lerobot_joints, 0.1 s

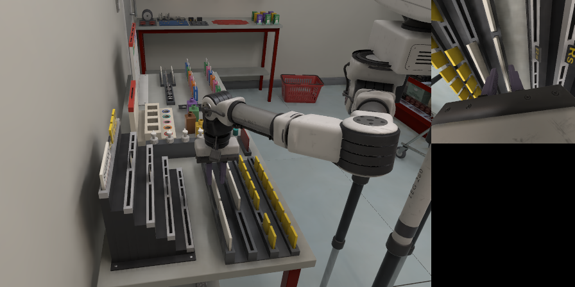R joints -74 98 95 124 86 81 28, 632 86 95, 0 0 -100, 98 22 0, 24. Torso joints 665. Base. Camera 610 822 656, 3 -86 -52, -100 -5 3
{"j1.pos": -73.9, "j2.pos": 97.8, "j3.pos": 95.4, "j4.pos": 123.8, "j5.pos": 86.4, "j6.pos": 81.0, "j7.pos": 28.0, "grip.pos": 22, "t1.pos": 664.9, "forward.pos": 0.0, "left.pos": 0.0, "turn_left.pos": 0.0}

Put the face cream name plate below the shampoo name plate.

{"j1.pos": -73.7, "j2.pos": 97.2, "j3.pos": 96.5, "j4.pos": 123.7, "j5.pos": 87.5, "j6.pos": 80.5, "j7.pos": 27.8, "grip.pos": 22, "t1.pos": 664.8, "forward.pos": 0.0, "left.pos": 0.0, "turn_left.pos": 0.0}
